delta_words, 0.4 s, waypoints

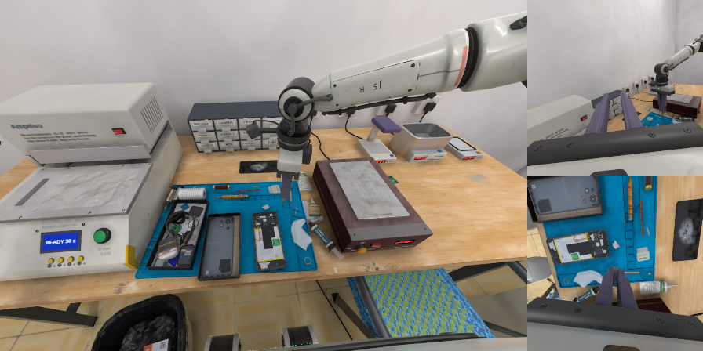R 61 389 316, 0 100 0, 19 0 98, 9. L -370 126 195, 62 -1 79, 79 0 -62, 24. Base. Head -5 46. Camera 480, 0 72 70, 100 0 0

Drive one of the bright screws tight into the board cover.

R down 6 close 9 L right 0
